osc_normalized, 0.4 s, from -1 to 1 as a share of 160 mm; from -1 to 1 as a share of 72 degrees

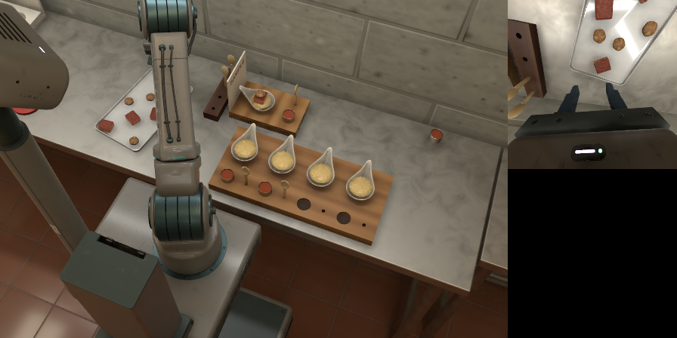R 557 305 91, 16 4 -99, -27 96 -1, 51. Base. Camera -364 -349 1279, 49 22 -85, 39 -92 -1

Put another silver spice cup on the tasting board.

[0.389, 0.403, -0.164, 0.004, -0.004, 0.050, 0.08, 0.000, 0.000, 0.000]
